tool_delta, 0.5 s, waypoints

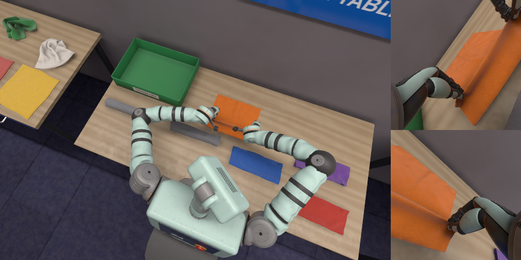R 292 1064 382, -1 100 -2, 61 3 79, 0, tips 13 31 105, 18 41 105, 4 41 105. L 95 1066 460, -2 100 -3, -57 -3 -82, 0, tips 11 -35 106, 18 -40 105, 2 -42 106. Base. Camera 1122, 0 94 34, 100 0 0

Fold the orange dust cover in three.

R508528532488500500501t502520492i498487494m499495497 L494473530512500500501t505477492i499512494m502508496 B500500500
